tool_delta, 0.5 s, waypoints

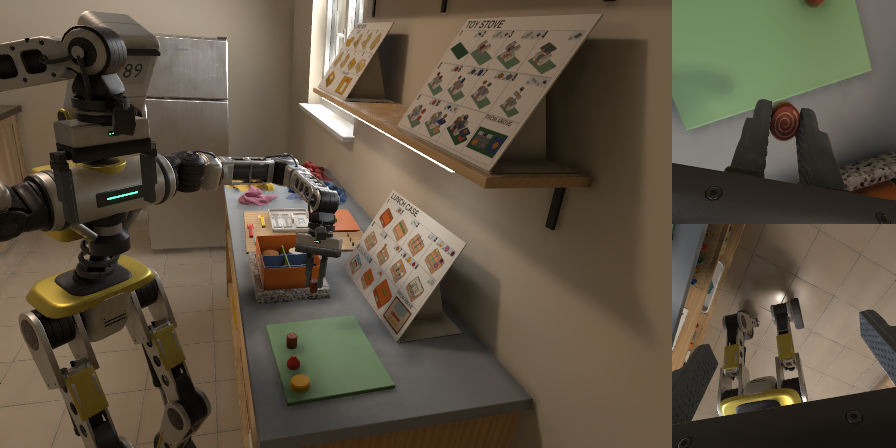R -310 244 638, 0 100 0, -57 0 -82, 110. L -15 579 1039, -7 94 -33, -97 1 22, 20. Base. Camera 697, 3 37 93, 100 -7 0

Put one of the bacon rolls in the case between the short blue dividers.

R500500500500500500500 L415608446475501565499 B500500500
